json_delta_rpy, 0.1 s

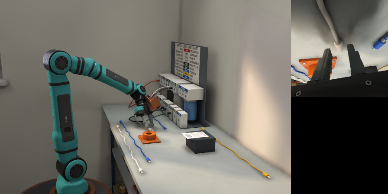R 531 14 31, 14 -59 -79, 97 24 0, 29. Camera -33 -1621 623, 30 92 -24, 95 -31 0

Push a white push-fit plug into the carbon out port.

{"arm": {"position": {"x": -0.1, "y": -0.9, "z": -2.1}, "rotation": {"roll": -0.1, "pitch": -0.4, "yaw": 0.1}}}
